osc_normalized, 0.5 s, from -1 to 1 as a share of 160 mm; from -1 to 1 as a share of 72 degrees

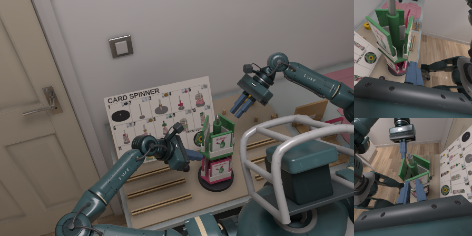R 459 -44 336, -23 74 -63, 96 28 -1, 15. L 376 119 266, 1 -79 -61, -100 0 -2, 0. Base. Camera -299 335 1202, 67 -15 -73, -29 -96 -6

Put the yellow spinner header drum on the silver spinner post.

[0.099, 0.030, -0.233, 0.047, 0.016, 0.149, 0.87, 0.000, 0.000, 0.000, 0.000, 0.000, 0.000, 1.00, 0.000, 0.000, 0.000]
